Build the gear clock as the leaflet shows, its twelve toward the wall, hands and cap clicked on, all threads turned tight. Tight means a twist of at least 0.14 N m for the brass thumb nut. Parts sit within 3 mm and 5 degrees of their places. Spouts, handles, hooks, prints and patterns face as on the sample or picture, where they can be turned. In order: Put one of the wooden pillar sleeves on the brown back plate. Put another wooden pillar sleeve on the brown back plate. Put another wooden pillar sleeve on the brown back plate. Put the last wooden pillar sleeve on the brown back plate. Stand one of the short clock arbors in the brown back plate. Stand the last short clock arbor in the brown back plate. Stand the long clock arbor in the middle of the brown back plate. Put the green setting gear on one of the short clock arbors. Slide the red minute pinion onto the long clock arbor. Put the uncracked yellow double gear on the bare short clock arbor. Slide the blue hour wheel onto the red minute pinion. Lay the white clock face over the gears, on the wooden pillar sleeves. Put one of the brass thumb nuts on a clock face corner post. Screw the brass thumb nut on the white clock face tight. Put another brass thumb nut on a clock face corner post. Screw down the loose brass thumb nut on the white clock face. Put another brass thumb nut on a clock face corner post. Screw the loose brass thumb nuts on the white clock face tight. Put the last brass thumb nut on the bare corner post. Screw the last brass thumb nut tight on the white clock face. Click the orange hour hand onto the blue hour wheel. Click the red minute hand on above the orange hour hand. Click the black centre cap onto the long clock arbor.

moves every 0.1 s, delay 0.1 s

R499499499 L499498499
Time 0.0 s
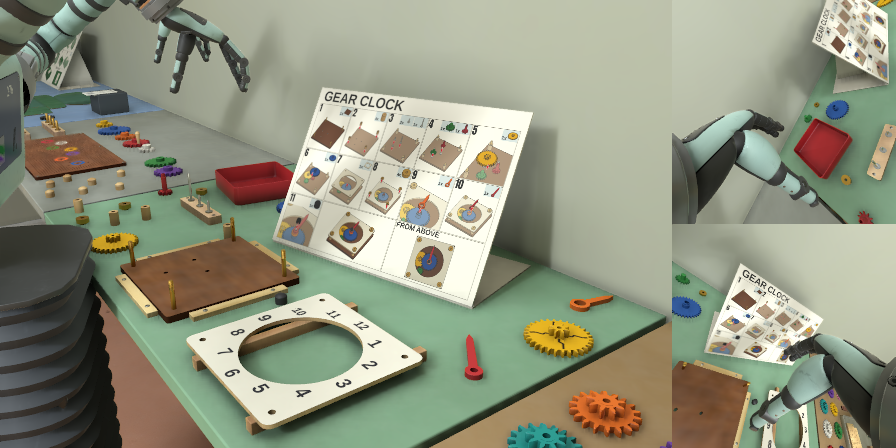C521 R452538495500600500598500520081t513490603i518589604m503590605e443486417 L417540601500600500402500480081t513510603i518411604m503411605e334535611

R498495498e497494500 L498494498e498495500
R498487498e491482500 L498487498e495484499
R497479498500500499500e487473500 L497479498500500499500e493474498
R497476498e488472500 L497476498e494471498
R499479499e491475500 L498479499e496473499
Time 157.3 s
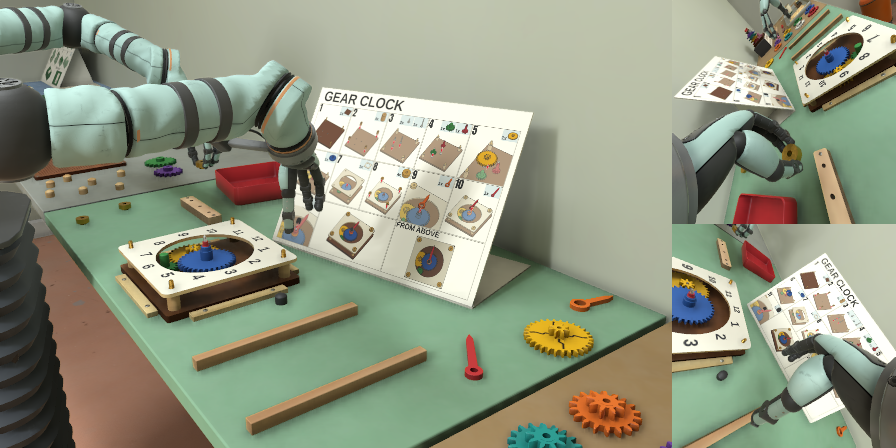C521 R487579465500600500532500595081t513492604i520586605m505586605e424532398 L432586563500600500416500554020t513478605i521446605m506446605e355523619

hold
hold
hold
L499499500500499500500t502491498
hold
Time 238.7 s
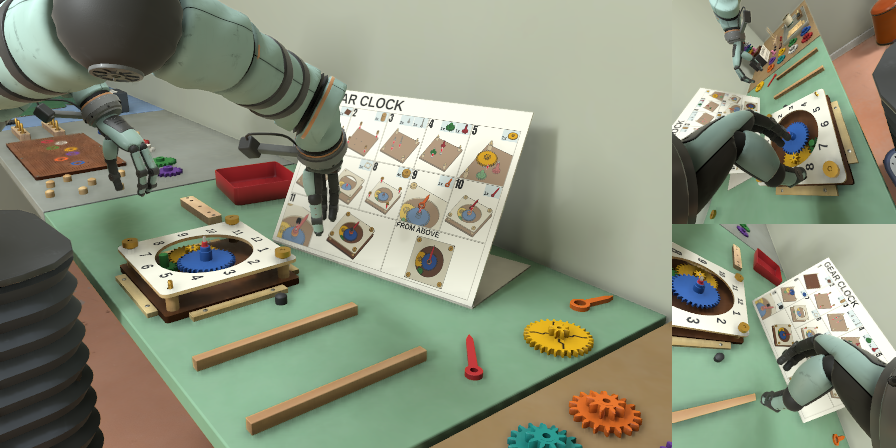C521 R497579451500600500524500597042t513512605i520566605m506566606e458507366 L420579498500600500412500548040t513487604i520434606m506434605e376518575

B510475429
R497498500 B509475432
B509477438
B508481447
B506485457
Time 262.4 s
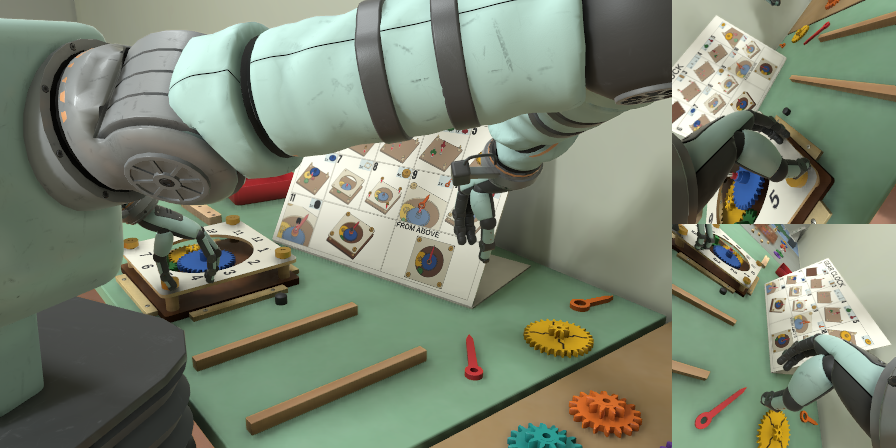C521 R542579436500600501480499598042t513512605i520566605m506566606e543507347 L444602464500600500407500463042t525482604i521429606m506428605e361535495

L491500514t481521500
L486500499t475521499
L481500485t470522499e496502500
L483501486t469527498
L488502494t471531497
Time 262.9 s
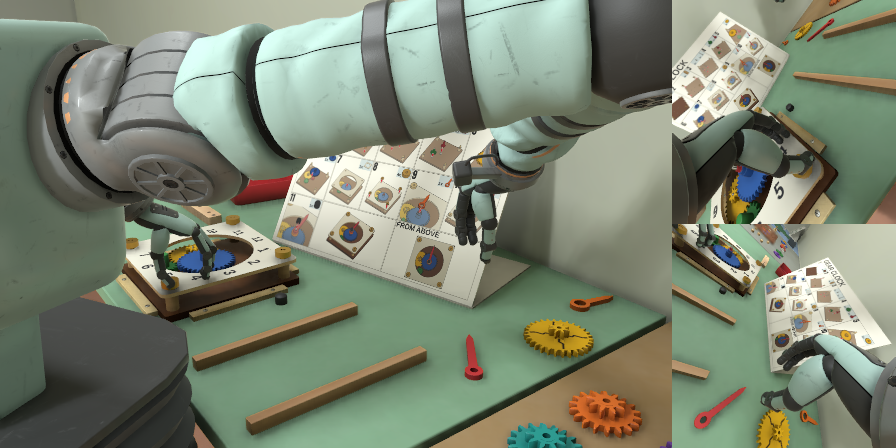C521 R542579437500600500480500598042t513512605i520566605m506566606e543507347 L442601464501600500408501462038t528479603i521429606m506428605e358535495

Lt494501500
Lt506489502
Lt509487503
Lt507492501
L500499500
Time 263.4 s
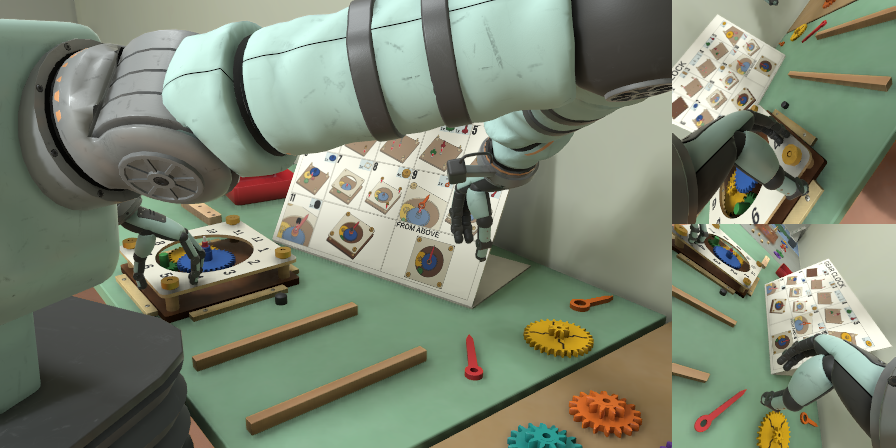C521 R542579437500600500480500598042t513512605i520566605m506566606e543507347 L439602463500600500407500463055t511495604i521429606m506428605e358535495

L499499500
hold
L499499499
hold
hold
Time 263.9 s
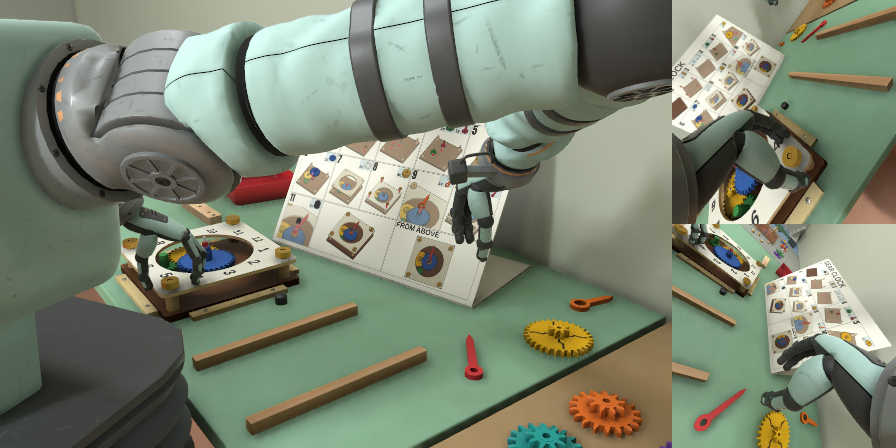C521 R541579437500600500480500598042t513512605i520566605m506566606e543507347 L439602463500600500407500463053t513493604i521429606m506428605e358535495

Lt500494500i499504500m500506500
Lt500489500i499510500m500511500
Lt500488500i500511500m500512500
Lt500489500i500512500m500512500
L499499499t500490500i500512500m500511500
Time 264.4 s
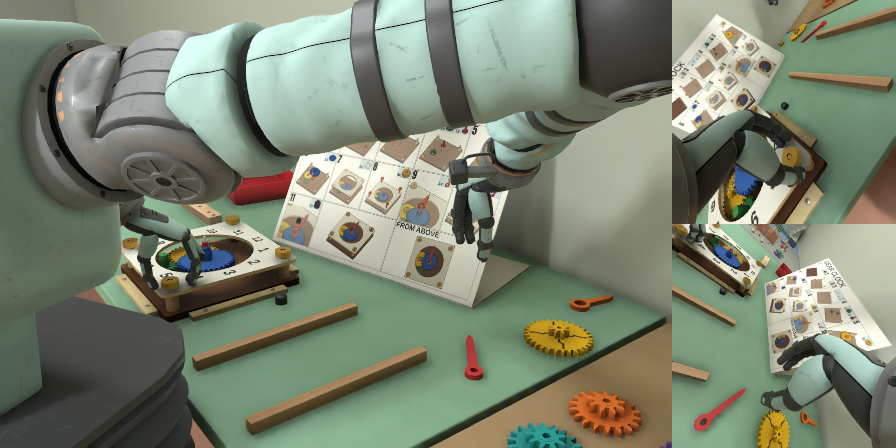C521 R541579437500600500480500598042t513512605i520566605m506566606e543507347 L439602463500600500407500463032t513483604i520438606m506439605e358535495

Lt500502500i500507500m500506500
Lt500500499i500502499m500501499
Lt501491498i499504498m499503498
Lt502478494i499509497m499509496
Lt502472491i498512496m499512495
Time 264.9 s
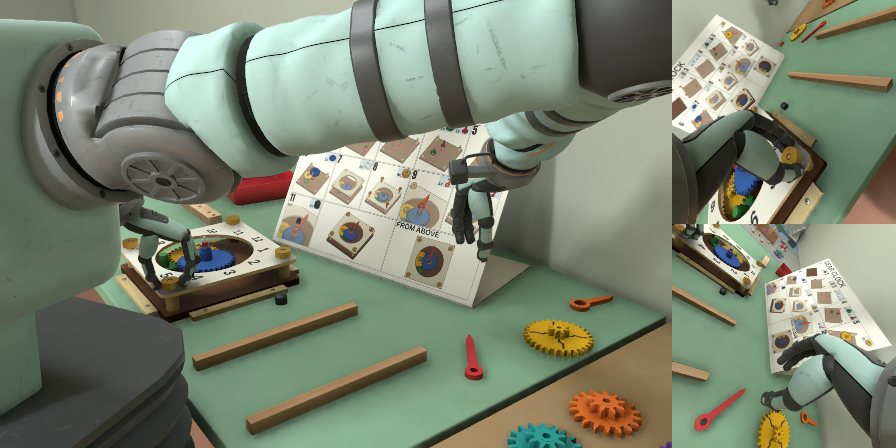C521 R541579437500600500480500598042t513512605i520566605m506566606e543507347 L439602463500600500407500463022t513481604i520447605m506446605e358536494

Lt502471489i498512495m499512494
Lt502471488i498512495m500513494
Lt502469487i498514494m500515493
Li498514495
hold
hold
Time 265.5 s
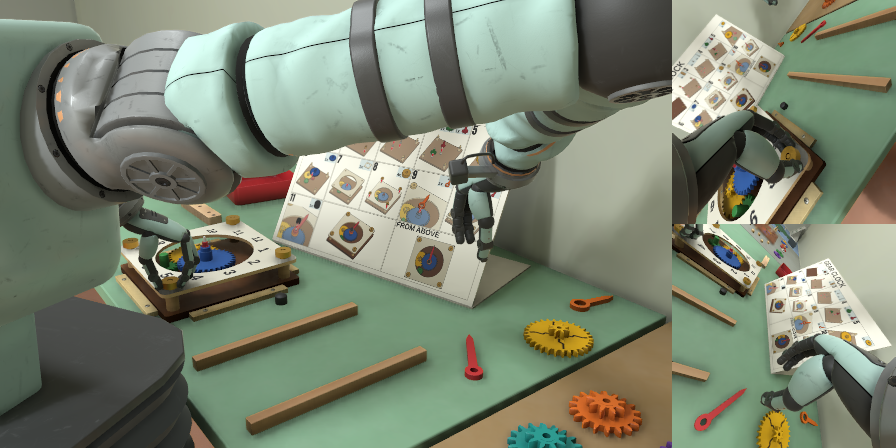C521 R541579437500600500480500598042t513512605i520566605m506566606e543507347 L439602463500600500407500463017t514478604i520450605m506448604e358536494

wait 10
L499499501500508500500
L499498501500516500500
L499498500500518500500
L499499500500518500500
L499499500500519500500
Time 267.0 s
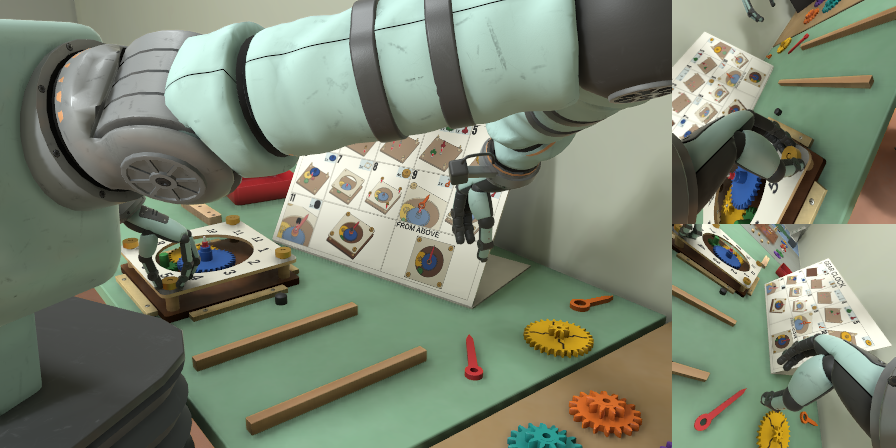C521 R541579437500600500480500598042t513512605i520566605m506566606e543507347 L439602463500600500402500481017t517478604i520450605m506448604e357532495

L499499499500519499500t496469487m499513494
L499498499500518499500e509478501
L499498499500518500500t492470487m499511495
L499499499500519500500t490470487
L499498499500518500500t489472488
